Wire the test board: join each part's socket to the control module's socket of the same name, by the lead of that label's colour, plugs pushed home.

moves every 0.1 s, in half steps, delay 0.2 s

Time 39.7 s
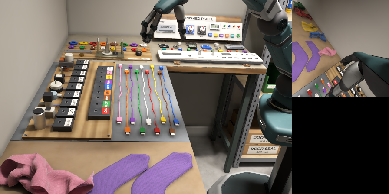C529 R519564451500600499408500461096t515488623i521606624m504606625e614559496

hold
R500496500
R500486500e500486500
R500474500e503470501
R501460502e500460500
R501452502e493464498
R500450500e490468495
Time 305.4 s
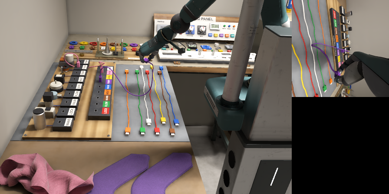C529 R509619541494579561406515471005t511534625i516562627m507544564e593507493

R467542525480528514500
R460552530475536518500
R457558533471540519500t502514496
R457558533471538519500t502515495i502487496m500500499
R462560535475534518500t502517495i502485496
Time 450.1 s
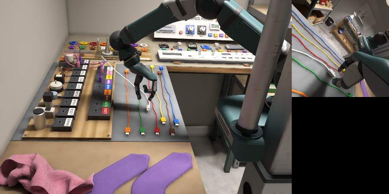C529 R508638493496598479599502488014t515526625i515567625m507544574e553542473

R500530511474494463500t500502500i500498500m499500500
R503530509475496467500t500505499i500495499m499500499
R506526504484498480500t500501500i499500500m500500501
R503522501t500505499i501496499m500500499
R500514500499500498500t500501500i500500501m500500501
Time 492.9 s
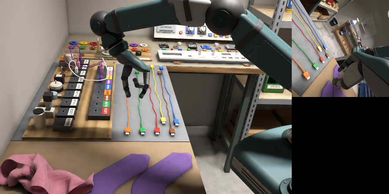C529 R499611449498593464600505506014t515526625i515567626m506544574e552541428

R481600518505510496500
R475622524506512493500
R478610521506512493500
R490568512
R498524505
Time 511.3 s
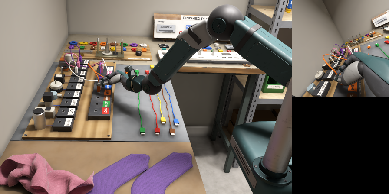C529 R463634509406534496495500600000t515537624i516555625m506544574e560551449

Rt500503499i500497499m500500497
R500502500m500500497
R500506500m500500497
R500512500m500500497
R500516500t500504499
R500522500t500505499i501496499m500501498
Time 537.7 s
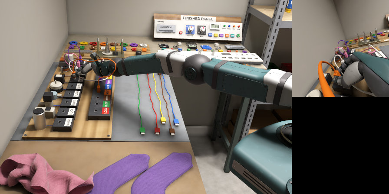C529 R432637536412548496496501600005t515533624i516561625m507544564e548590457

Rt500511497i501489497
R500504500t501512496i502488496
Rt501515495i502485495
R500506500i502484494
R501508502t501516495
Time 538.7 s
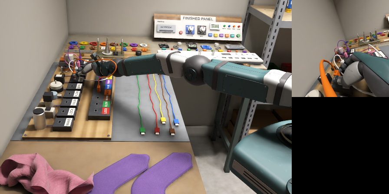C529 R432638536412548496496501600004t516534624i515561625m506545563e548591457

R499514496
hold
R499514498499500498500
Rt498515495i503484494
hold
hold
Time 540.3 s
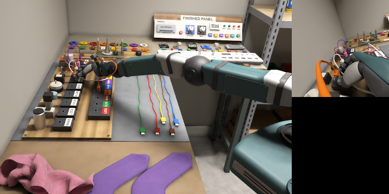C529 R432639536413548496496501600004t515534624i517561625m506545563e548592457

hold
Rt501519493i502481493
hold
hold
hold
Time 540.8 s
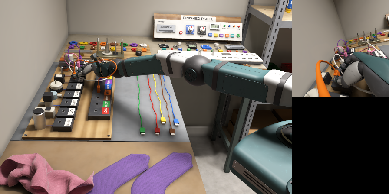C529 R433639536413548496496501600004t515534624i516561625m506545563e548592457

hold
R500506500t500510497i501490497
R500498500t499500500i500499500
Rt500498500i500502500
Rt500496500i500504500
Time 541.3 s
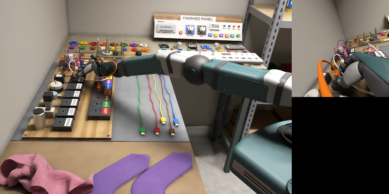C529 R433638536413549496496501600005t515534624i516561625m506545563e548591457

hold
R500498500
R498490501t501498500m500501503
R499480503i500501500m500499507
R499476503t500498500m500497506
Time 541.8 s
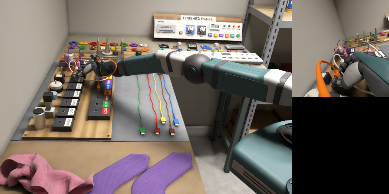C529 R433638536413549496496501600011t515529624i516565625m506545563e548590457

R499478503m500499506
R499486503m500501503
Rm500501503
Rm500500502
Rm500500502
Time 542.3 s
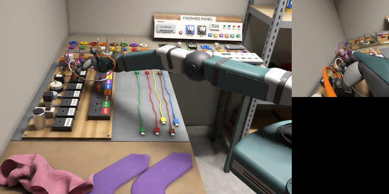C529 R432633536413549496496501600013t515527624i516567625m506544572e548588457

Rt500503500i500496500m500500502
hold
Rt500503500i500496500
Rt500503500i500496500
Ri500496500
R499500498t500503500i500495500
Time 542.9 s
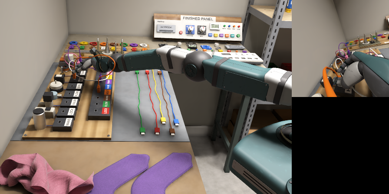C529 R432633536413549496496501600008t515530624i516563625m506544574e548588457

Ri500496500
Rt500503500
Rt499503501
Rt500501500i501497499
Rt500506498i501491497m500500498
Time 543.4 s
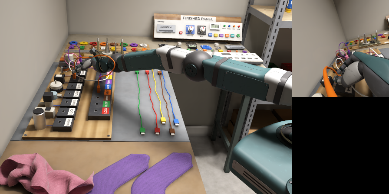C529 R432633536413549496496501600001t515534624i516557625m506544574e548588457

Rt500503499i500498499m500499500
R503500501t501508498i501495498m500500499
Rt501510497i501493497m500500497
Rt500505499i500496499m500500497
Rm500500497
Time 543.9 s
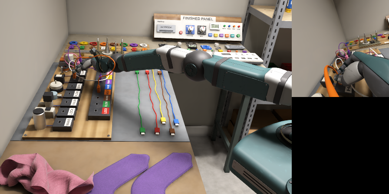C529 R432633536413548496496501600000t516538624i517553624m506544572e548587457

R500500500m500500497
R499504503t501506498m500500497
R499506503t500505499m500500497
R500512500i500497499m500500497
R497518499
R497524499
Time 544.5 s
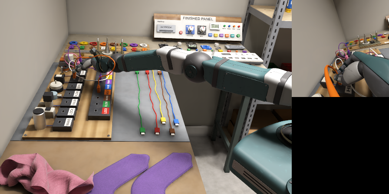C529 R432633537413548496496501600000t516538624i517553625m506544567e548589457

R497528499
R499532498t498504498
R499534498t498503499i500498500m500500501
R501538497
R501532497t498506499i500496499
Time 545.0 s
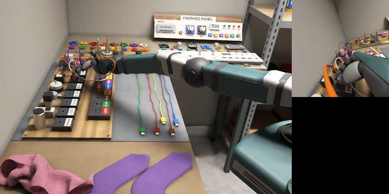C529 R432635537412547497496500600000t517537624i516554625m506544566e548594457

R501532497t498506498i500498499
R499532498t498505499
R499526498t498504499i500499500m500500501
R499520498t498503499m500500502
R501510497i499500500m500500503
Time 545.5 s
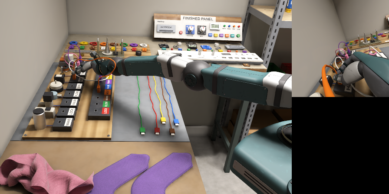C529 R431636537412547497496500600000t517536625i517553624m506544567e548596456

R500502496
R501502497t498503499i499500500m500500502
hold
Ri500499500m500500502
hold
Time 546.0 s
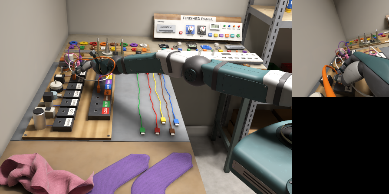C529 R432635536412548496496501600000t516537624i516555625m506544570e548592457

R501502502t499501500
R501500502t499499500i500501500m500500501
Rt499495500i499507500m500500502
R501498502t499492500i499510500m500500502
Rt499492500i499509500
R500496500t500495500
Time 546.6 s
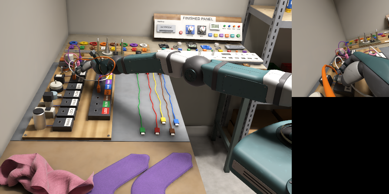C529 R432636536413549496496501600002t516534624i516559626m506544573e548592457

R500496500t500498500
hold
hold
hold
R504494499t500499500i500502500
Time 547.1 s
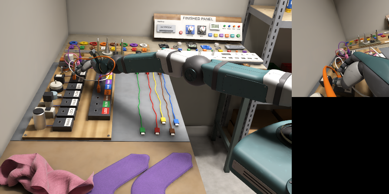C529 R432635537413549496496501600012t515528624i515565626m506544574e548592457

R511488500
R522480501500502500500
R535474502500502500500
R554460502500504500500
R577450500500506500500
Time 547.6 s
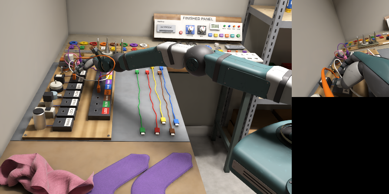C529 R435632537413548497497501600014t515527624i515567626m506544574e548583457

R599442498500508500500
R613442495499510498500
R619444493499510498500
R617444489499510498500
R616446479502508495500
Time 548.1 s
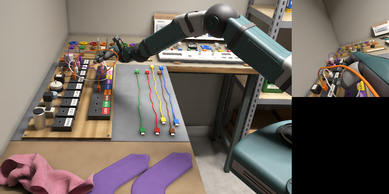C529 R463617536412548504506501600014t515527624i515567626m506544574e561545455

R608452464507502489500
R580468428513490476500
R551482396520476463500
R529494376525466457500
R521500371527460456500
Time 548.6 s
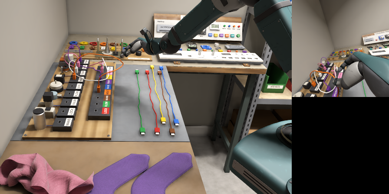C529 R487607522421561506500490600014t515527624i515567626m506544574e577522442

R516502369529458457500
R512502365530454459500
R512502364530452459500
R512502364530450459500
R512502364531446463500
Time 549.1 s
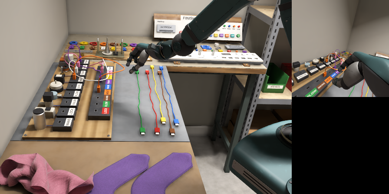C529 R494608487448585501456472585014t515527624i515567626m506544574e587511425

R513502361532444465500
R513502361533442467500
R513504361533440469500
R513504361534436470500
R514504363533436473500
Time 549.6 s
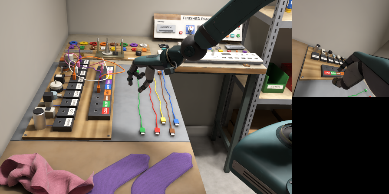C529 R500609453474596511414472542014t515527624i515567626m506544574e598505412

R515504367532434478500
R516504369533434479500
R516504370532434482500
R518506374531434485500
R516504392527442488500
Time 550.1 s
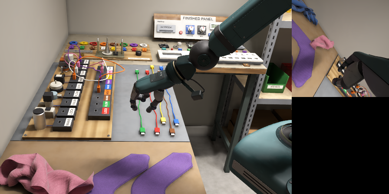C529 R506610420482594529403488479014t515527624i515567626m506544574e607503405

R510502417521454492500
R505502449511474496500
hold
R498500490
hold
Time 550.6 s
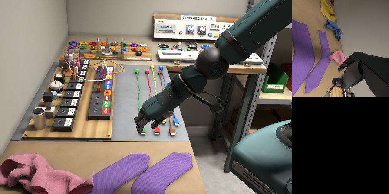C529 R509611404477590538415500448014t515527624i515567626m506544574e609503404

hold
hold
R500500500 B500500497
B500500487
B500500471
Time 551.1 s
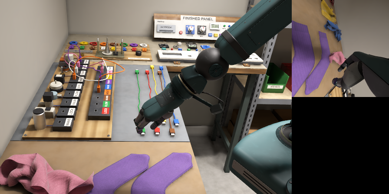C529 R508611403477590537415500447014t515527624i515567626m506544574e609503404

R501500502 B500500455
B500500444
R501500502 B500500435
B500500430
R501500502 B500500427
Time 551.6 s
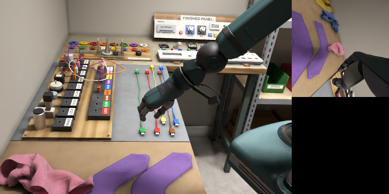C529 R511611420483590540408500460014t515527624i515567626m506544574e611503405

B500500429
B500500434
B500500443
B500500454
B500500467
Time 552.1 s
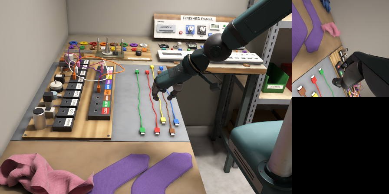C529 R523611448494590544401500485014t515527624i515567626m506544574e615503408

R499500498 B500500482
B502500495
R499500498 B507500501
B515500501
B523500501
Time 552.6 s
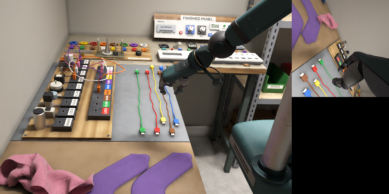C529 R528611456497590544400500494014t515527624i515567626m506544574e616503409

B530500501
B537500500
B544500500
B550500500
B556500500
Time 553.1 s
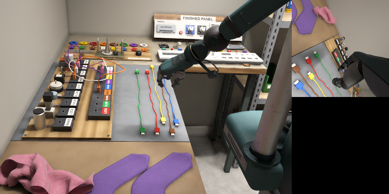C529 R527611471497590544400500494014t515527624i515567626m506544574e616503422

B560500500
B564500500
B567500500
B570500500
B571500500
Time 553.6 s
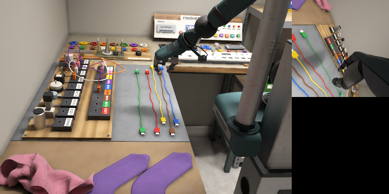C529 R524611507497590544400500493014t515527624i515567626m506544574e613503460

B573500500
B573500500
B571500500
B569500500
B566500500
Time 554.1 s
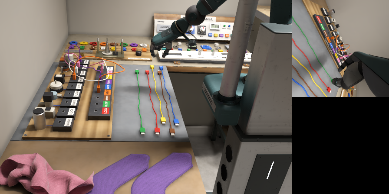C529 R521611546497590544400500493014t515527624i515567626m506544574e610503499

B562500500
B559500500
B554500500
B547500500
B541500500
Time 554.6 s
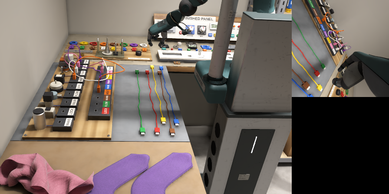C529 R519611579497590544400500493014t515527624i515567626m506544574e608503531

B534500500
B527500500
B520500500
B512500500
hold
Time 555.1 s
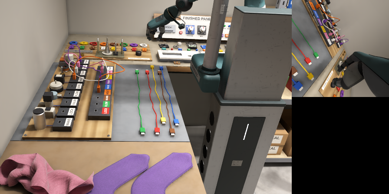C529 R518611595497590544400500493014t515527624i515567626m506544574e607503547

hold
R501508497 B500500500
R500550500
R501594502
R500616500
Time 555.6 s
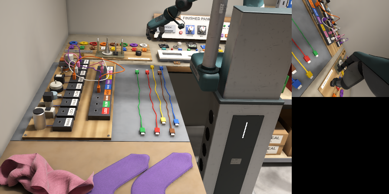C529 R518615597497590544400500493014t515527624i515567626m506544574e603504552

R504610499
R504568499
R502524499
R501502497
hold
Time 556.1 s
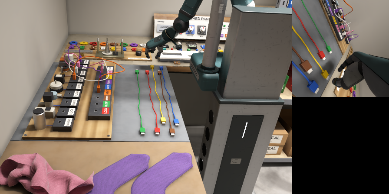C529 R518637597497590544400500494014t515527624i515567626m506544574e584509561

hold
R499510498
R502522493498500501500
R502534493
R502538493
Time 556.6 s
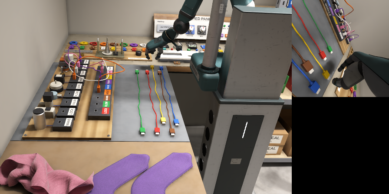C529 R518639596497590543400500494014t515527624i515567626m506544574e581510562

R500534496
R500526496
R499520498
R500516500
R500512500500500500500
